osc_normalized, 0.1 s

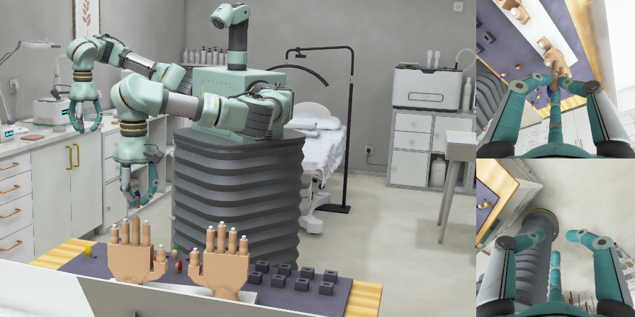R 418 -282 306, 0 0 -100, -61 -79 0, 39, tips 0 -28 146, 24 14 146, -24 14 147. L 585 363 254, -2 1 -100, 82 57 -1, 11, tips 0 11 145, 13 -8 146, -12 -7 146. Base. Camera 1232 1550 653, -60 -77 -22, -79 61 4

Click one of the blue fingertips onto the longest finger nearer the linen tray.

[0.000, 0.000, 0.000, 0.000, 0.000, 0.000, 0.44, 0.000, 0.000, 0.000, 0.000, 0.000, 0.000, 0.000, 0.000, 0.000, 0.001, -0.001, -0.024, 0.004, 0.003, 0.006, 0.84, 0.000, 0.000, 0.000, 0.000, 0.000, 0.000, 0.000, 0.000, 0.000, 0.000, 0.000, 0.000]
